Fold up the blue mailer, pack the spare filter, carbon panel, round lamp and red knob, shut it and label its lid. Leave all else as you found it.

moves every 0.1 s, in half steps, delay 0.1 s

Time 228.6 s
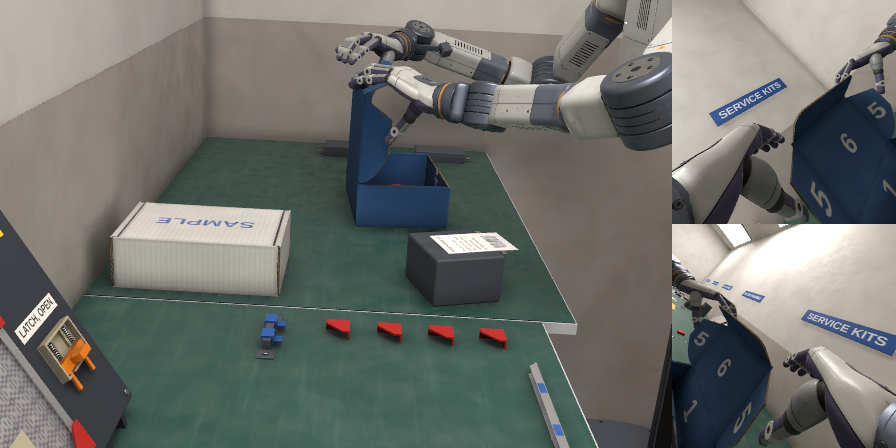C519 R515573691450567445463426444094t515493624i521601625m504602625r487601622l472601604e624578730 L520574614435563543543577453094t515508624i521399625m504399625r487398621l472399604e599545510

R478512467514494534500 L474502519480524517500
R485508476509496523500 L483504512487516510500
hold
hold
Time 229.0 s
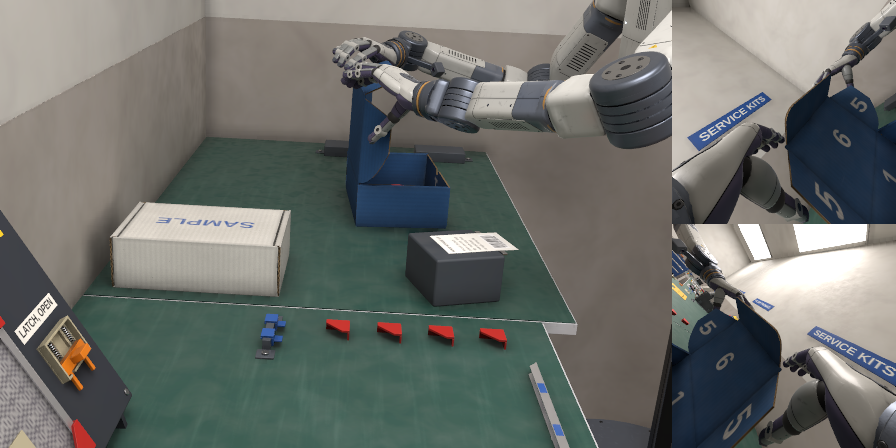C519 R512574686441561448477425438094t515493624i521601625m504602625r487601622l472601604e622581725 L517574617435562544531575441094t515508624i521399625m504399625r487398621l472399604e597546512

L502498502
hold
R504500498 L505500505
R515502490 L513500510
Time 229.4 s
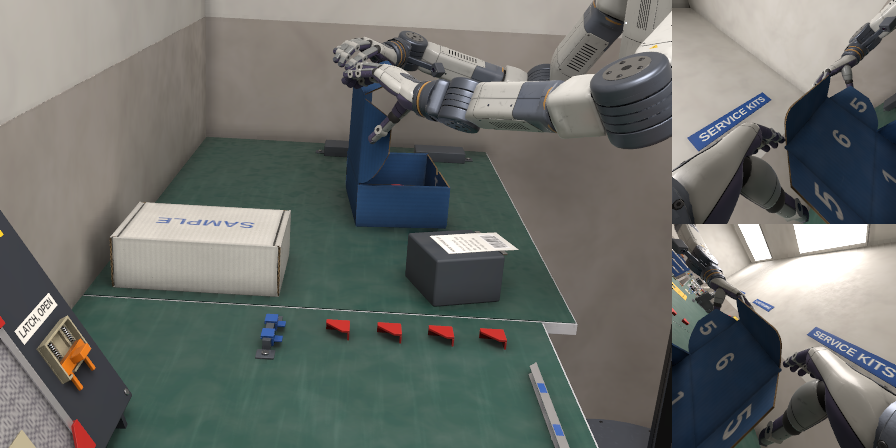C519 R513574686441562448477425438094t515493624i521601625m504602625r487601622l472601604e622581725 L518574618435562544531575441094t515508624i521399625m504399625r487398621l472399604e597546512

R528502480 L525500521
R541504471 L534502532
R542502467502498502500 L537500538498500502500e483492510
R540498469504496503500 L532498534495502505500e479486511
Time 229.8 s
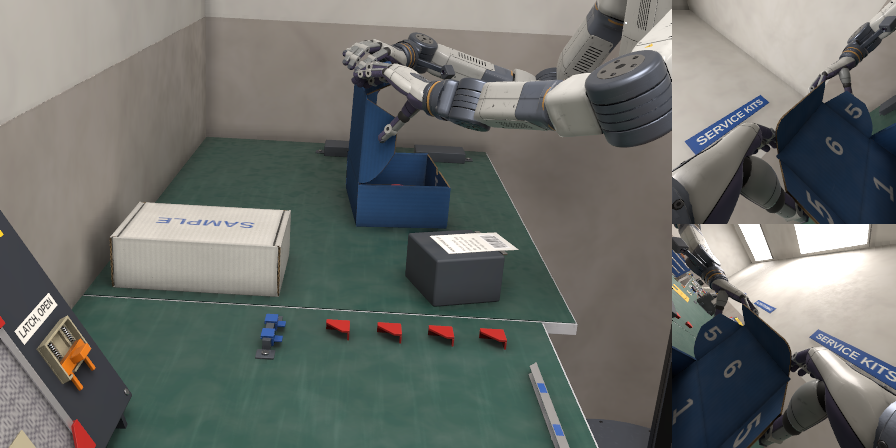C519 R519575681441562448478425437094t515492624i521601625m504602625r487601622l472601604e629583725 L523574623435562544531575441095t514508624i521399625m504399625r487398621l472399604e595545513

R531498474505500505500 L526498531495500505500
R527502476502504504500 L524500527496496502500t501499501
R523506477500508500500 L519504524498492500500
R520508479500510500500 L517506522500490500500t503497501
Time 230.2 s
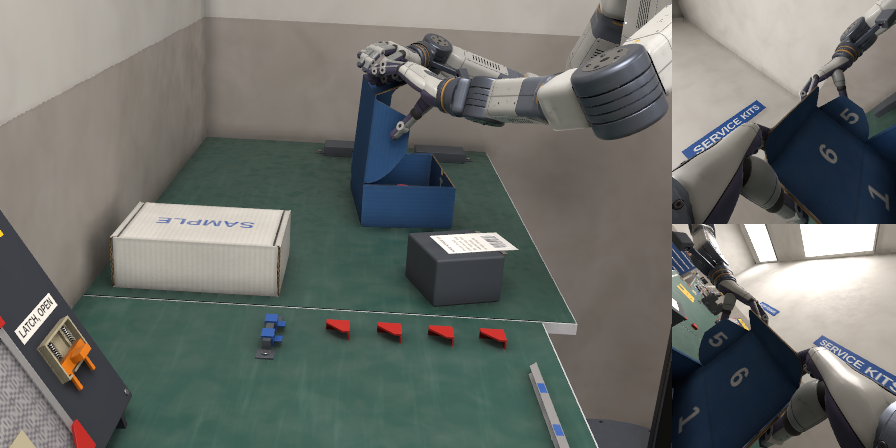C519 R525575676438561451478426436096t514491624i521602625m504602625r487601622l472601604e635585724 L528574628432561541530574440096t513510623i521398625m504399625r487398621l472399604e591544516

R512506486500508500500 L510508517500492500500t503497501i500501500r500504500l500502501
R505504493 Lt502494502i500504501m500502500r500506500l500504502
Rt503503501i500499500 L500502502t502491502i500505501m500503500l500504502
Rt504503501 Lt502493502m500502500
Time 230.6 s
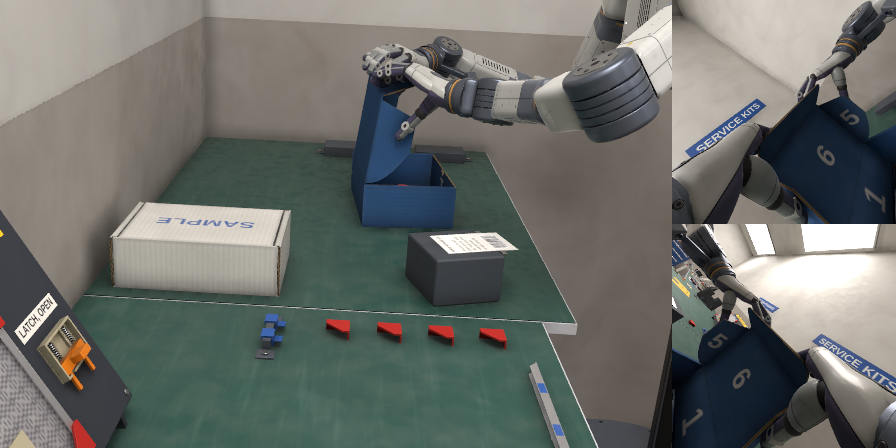C519 R527575674437561453476426437096t513491624i521602625m504602625r487601622l472601604e638586723 L530575630431561538532574441094t513508624i521399625m504401625r487403621l472403606e590546518

Rt504504501 Lt502495502m500502500r500502500l500502501
R500502498t505504501i500498501 Lt502498501i500504501
Lm499500500
Lt501499500i501503500m500499500
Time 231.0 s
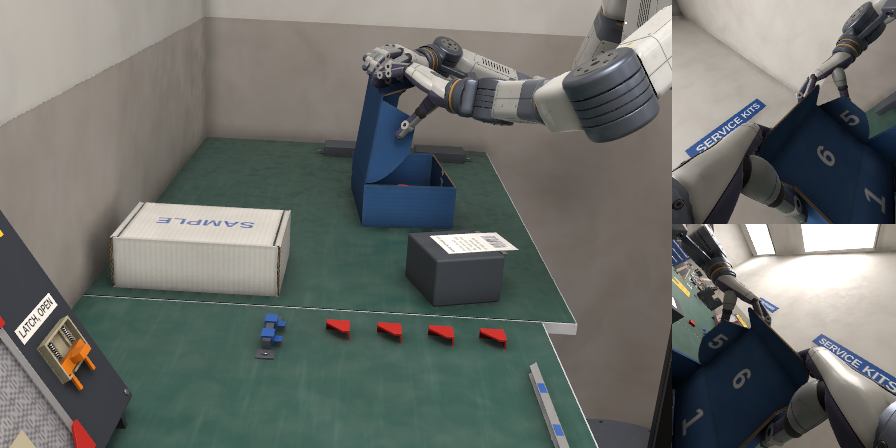C519 R527575674437561453476426437095t514492624i521602625m504602625r487601622l472601604e638586723 L530575630431561538533574441092t513508624i520399625m504402625r487405621l472404607e590546518

Rt504503501 Li501502500
Lt501500500
Rt504503501
Ri501497500 Lt502499501i500502501
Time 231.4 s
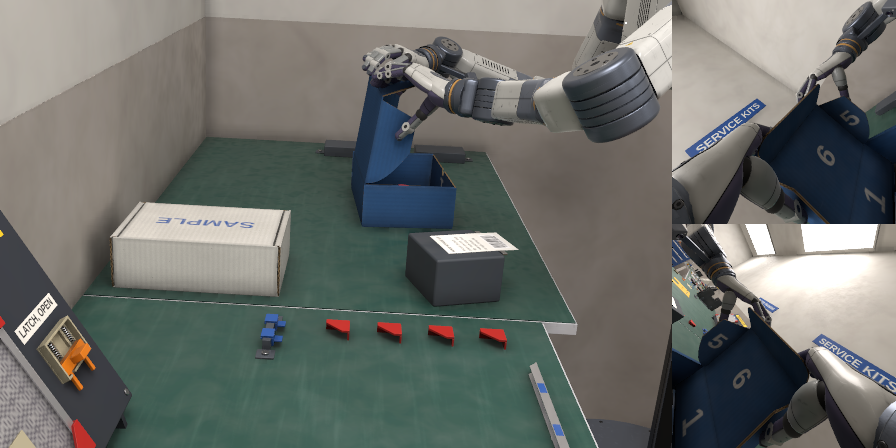C519 R527575674437561453476426437095t515492624i521602625m504602625r487601622l472601604e638586723 L530575630431561538533574441094t512509624i521399625m504401625r487405621l472404607e590546518

Rt504504501 Lt503498501
Lt503498501
Ri500498501
hold
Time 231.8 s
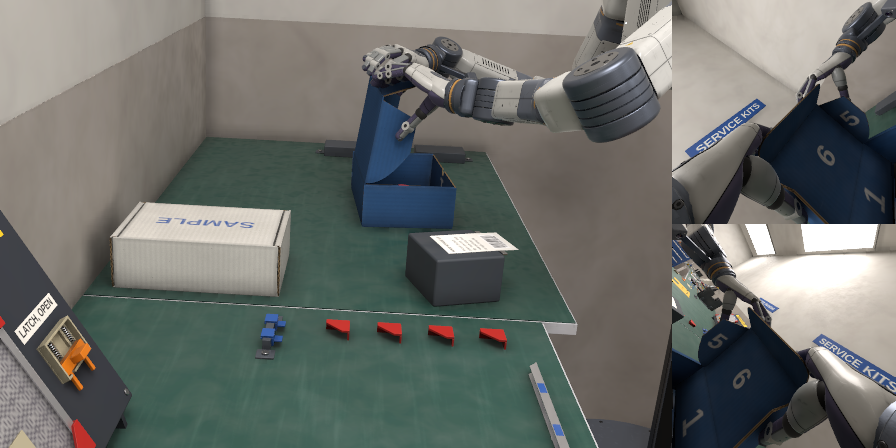C519 R527575674437561453476426437094t516493624i521601625m504602625r487601622l472601604e638586723 L530575630431561538533574441094t513509624i521399625m504401625r487405621l472404607e590546518

hold
R522504499503498506500t502503501 L521506503497502506500
R542510499504494514500 L541510505494506513500
R548516500502492520500 L549516506494508519500e520522496
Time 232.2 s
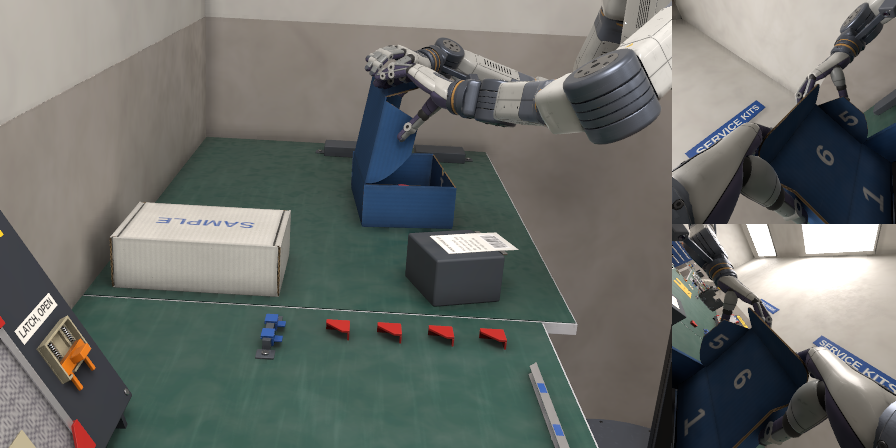C519 R530576674435559453480426435094t516493624i521601626m504602625r487601622l472601604e642587723 L533576631429559538528573438095t513510624i521399625m504401625r487405621l472404607e592547517

R542520501501492522500t502503501 L543520505497508521500e522526497
R536526501499492520500 L537526503501508522500t502496501e526532497
R535532504497490521500t501503501 L534532502503510522500t502493502i501503501m500501500
R535536504496488519500 L534536502500512520500t502494502
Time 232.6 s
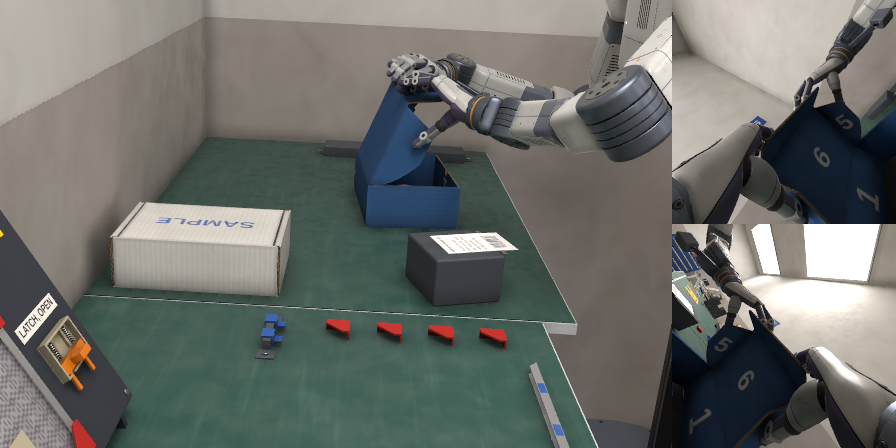C519 R538580675430548448495424435093t516493625i520602625m504602625r487601622l472601604e650590717 L541580631423548543513577437094t513509624i520399625m504401625r487405621l472404607e597553516

R532538502496486517500 L532538502500512516500t502496501
R527540503496486513500i502497501 L528540501501514512500t502499500m500499500
R523542505497486508500 L524540499503514510500
R519540508499490504500t503501500 L520538498t503500500i500504500
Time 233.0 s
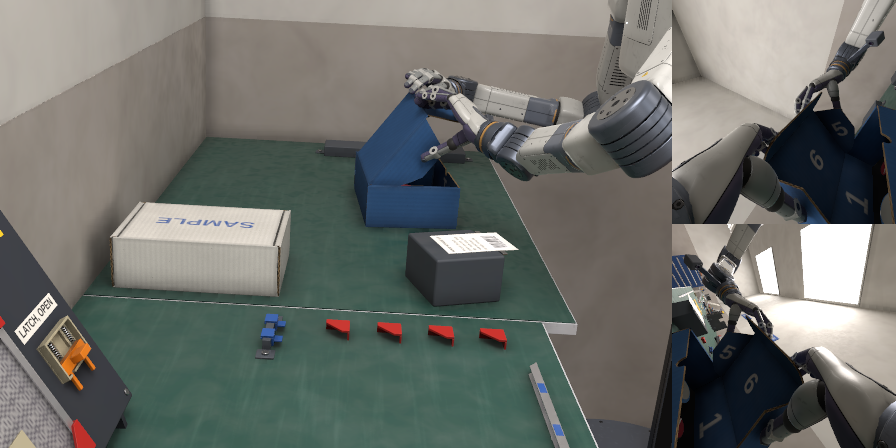C519 R546588675431539439511422438094t514494625i522603625m504602625r487601622l472601604e653592713 L549588631423539551498578438094t513508624i522398625m504401625r487405621l472404607e601556516

R517536508 L518536496500504500500
R517534508i500494501 L518534496i499504501
R515530506i499493501 L518530496
R509520505t502500500 L510520497t501500500
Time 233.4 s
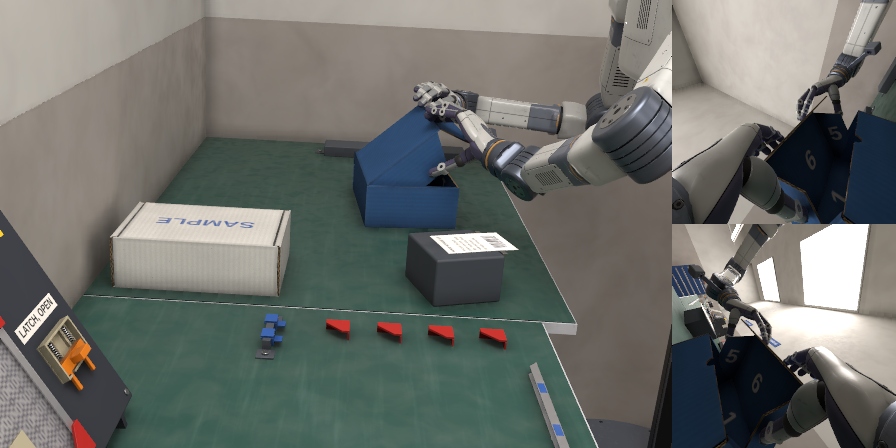C519 R549593676432539438512422439094t516494624i523604625m504602625r487601622l472601604e656592712 L552593631424539552497578438095t515508624i521396624m504401625r487405621l472404607e602558516

Ri498492502
Li500504501
Ri498492502 Li500503501m500498500r500493500l500495497
Lt500499500
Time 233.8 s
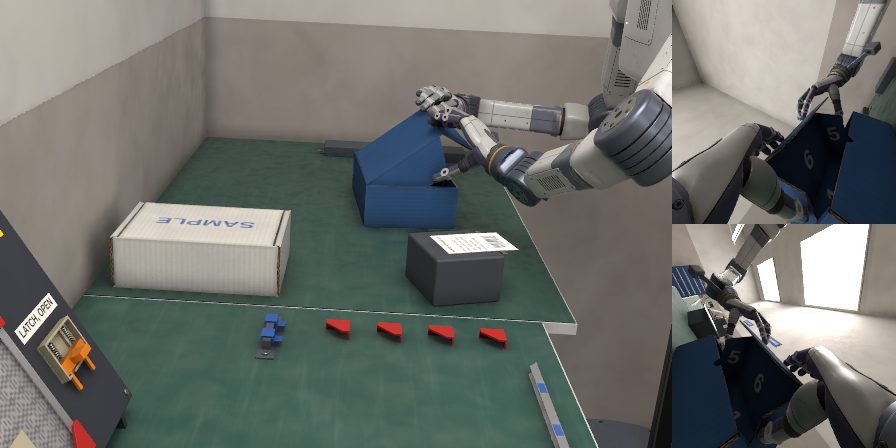C519 R550594677432539438512422439094t516493624i521603625m504602625r487601622l472601604e656592712 L553594630424539552497578438095t515508624i522396624m504400625r487402622l473403606e602559516

Rt500499500i499491502 Li499504501
R489484509501500496500t499500500
R473452526501496494500 Li499505502
R454430522503490490500t499500500i499494502e440478556 Li500505502
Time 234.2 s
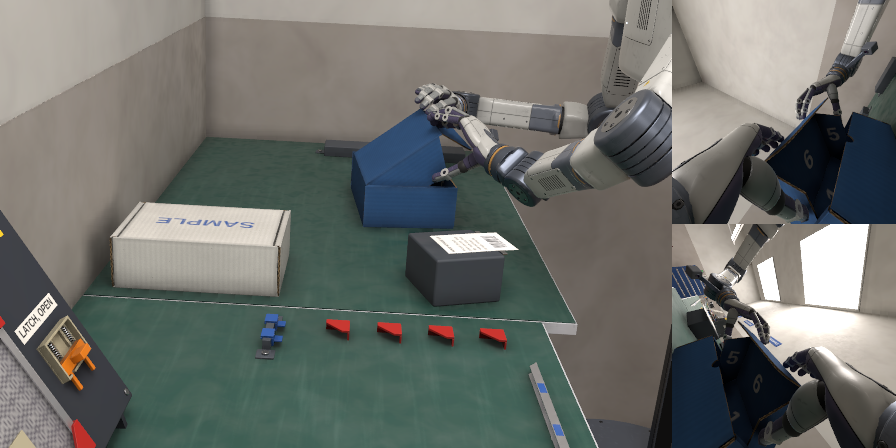C519 R547590679433540437511422438091t516493624i521595626m504602625r487601622l472601604e653591715 L553594630424539552497578438094t515507624i521396625m504399625r487398621l473403606e602559516

R439430494506484483500i500503500 Li500506502
R433448462507478477500i500506499 L500502500i500505501
R440474439509476475500 Li500503501
R452494425509474475500 Li500505501
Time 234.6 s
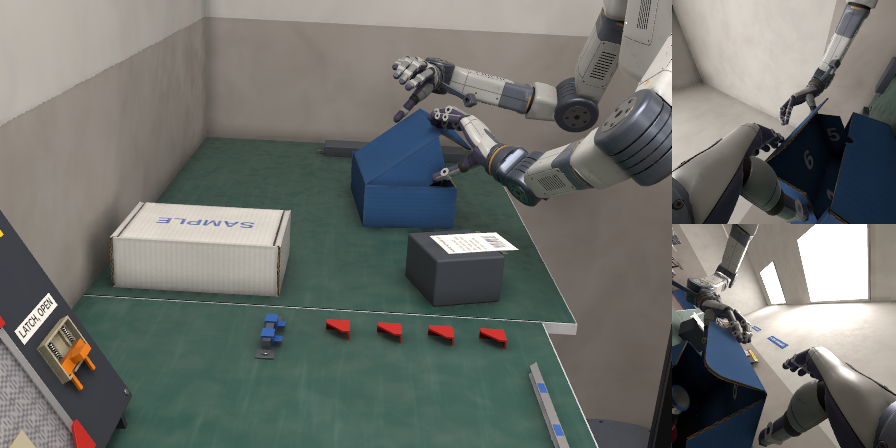C519 R536580673450552431508424436093t515492624i520599626m504602625r487601622l472601604e634586723 L553594630424539552497578438094t515507624i521397625m504399625r487398621l473403606e603559516

R462506420507474475500
R468512421507476475500 Li500507501
R475516427509476475500
R480514436509474475500 Li501507501
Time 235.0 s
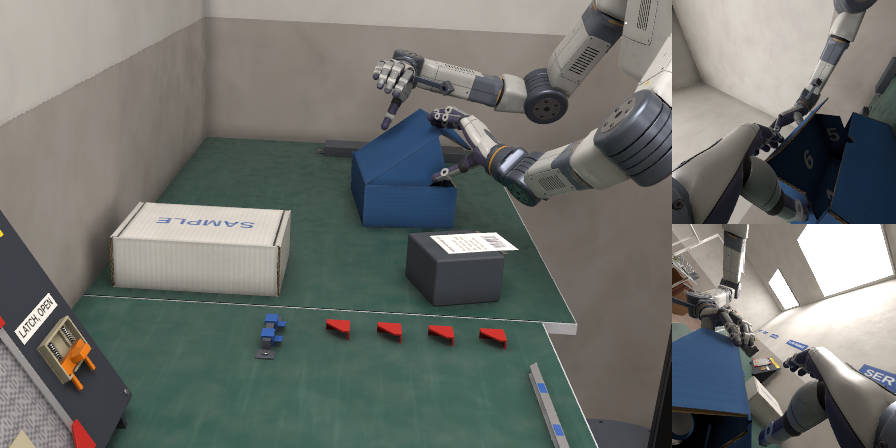C519 R530582657473563427506426433094t515492624i521600626m504602625r487601622l472601604e616582719 L553594631424539552497578438094t515507624i521398625m504399625r487398621l473403606e603559516

R483512446507474475500 Li501507502
R486508455507476475500
R492506465509476475500
R499508478508480481500
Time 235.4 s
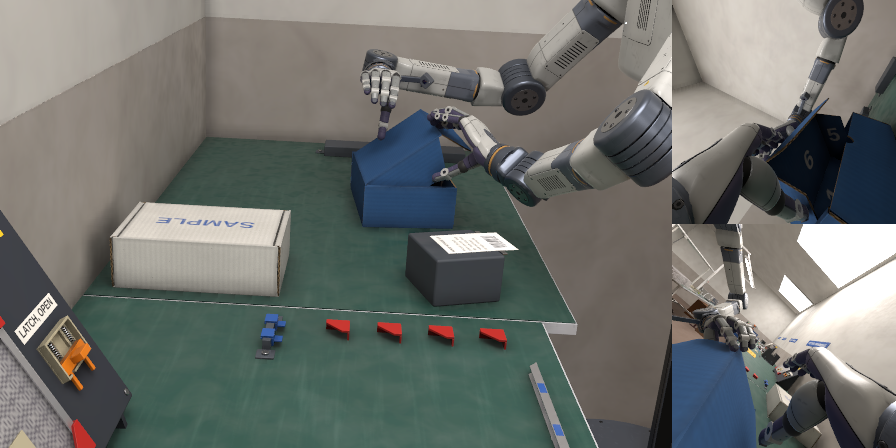C519 R528584646502570429506429430094t515492624i521600626m504602625r487601622l472601604e602576713 L553594630424539552497578438093t515507624i521399625m504399625r487398621l473403606e603559516

R509516491503490490500
R514520500
R512518502
R506510501 L498496498i499506502
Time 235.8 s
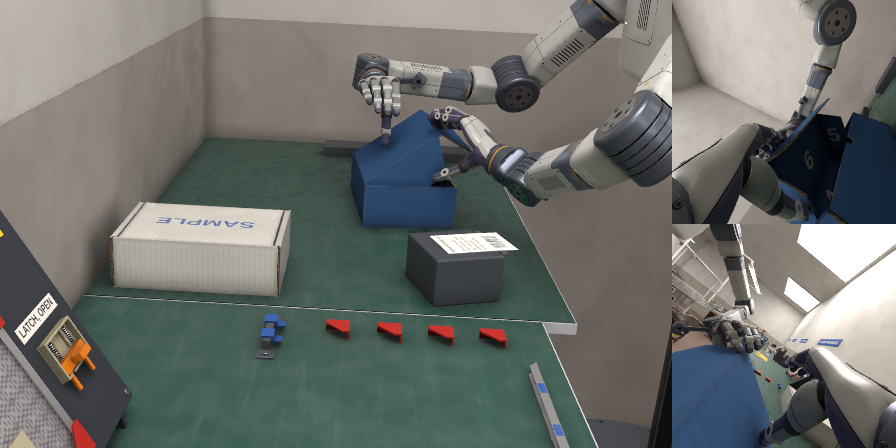C519 R530587646505570429506429430092t514494624i521600626m504602625r487601622l472601604e601575712 L553594630424539552497578438093t515507624i522400626m504399625r487398621l473402606e603559516

R502508500 L497488494
Rt502498500 L499468490
L506448487i500501500
Rt503496499 L525430491500500498500i500496499e510468470
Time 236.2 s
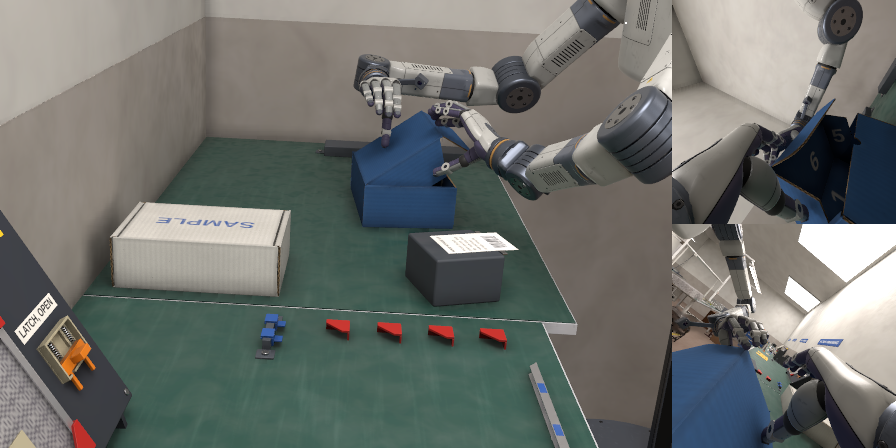C519 R530588646505571430506429429091t513495625i521600626m504602625r487601622l472601604e601576712 L553588629424539552498578437090t515507624i521405627m504399625r487398621l473402606e604556513

L551422504497502492500i500494498e511470472
Rt504495499 L554432532494502487500i500493498e495484493
R502506500t505495499 L536458566492504483500e462506533
Rt505495499 L518482595492504483500i500495498e432518567
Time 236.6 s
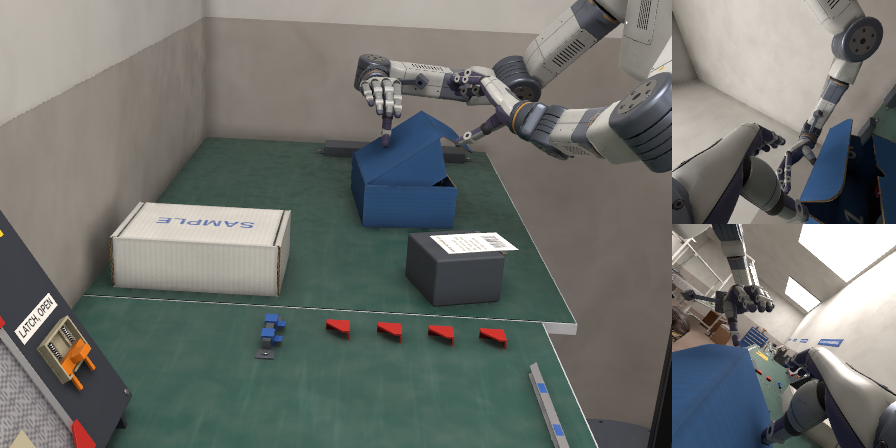C519 R531588646505571430506429429092t513494624i521600626m504602625r487601622l472601604e601575712 L562575634428547551503576435092t515507624i521402627m504399625r487398621l473402606e602553512

Rt506495499 L509504608492504485500e425526590
L512512609493504489500e430530601
L519512606495502491500e443530606
Rt505494498 L520508582497502492500e460522586
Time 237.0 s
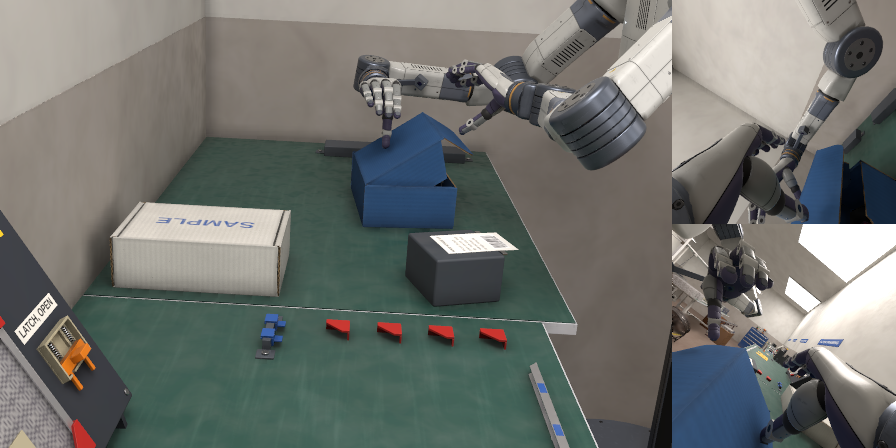C519 R530588646505571429506429430093t515494625i521600626m504602625r487601622l472601604e601576712 L566577659435557550509572431092t515507624i520402626m504399625r487398621l473402606e588559533

Rt504494498 L511504543
hold
Rt503494499
Rt503494499
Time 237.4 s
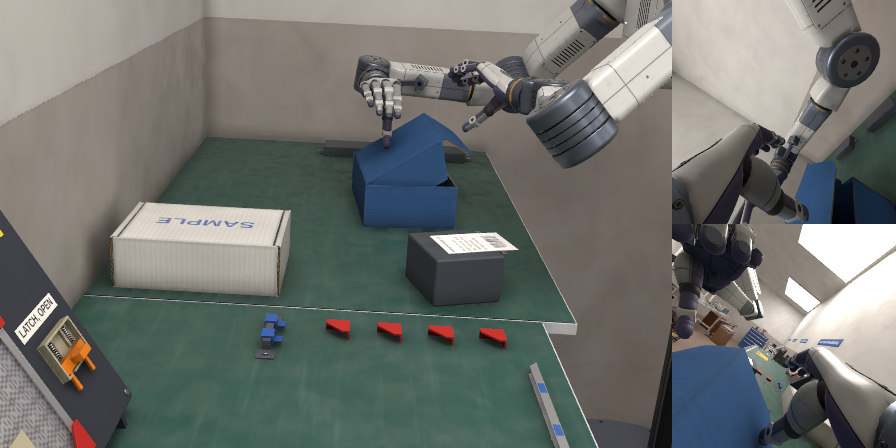C519 R530588646505571429506429430094t516492624i521600626m504602625r487601622l472601604e602576712 L567577662435557550509571430092t515507624i520402626m504399625r487398621l473402606e585560538

L498502500
L490516501
R502504504 L484530502
L482534500
